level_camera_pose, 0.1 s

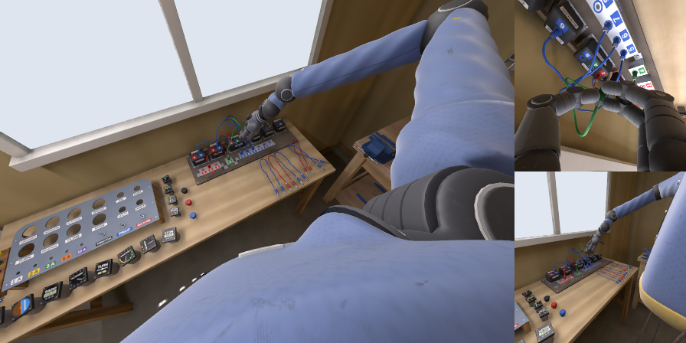R -72 659 683, -49 81 32, -22 24 -95, 2, tips 0 -13 158, 15 11 159, -15 14 160. Base. Head -24 57. Camera 866, 0 84 55, 100 0 0
R482665421451581532478524405002t500500500i500500500m500500500 B500500500 E500500

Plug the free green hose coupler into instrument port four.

R472668432448579532480525405000t500508494i500503503m500488493 E501500
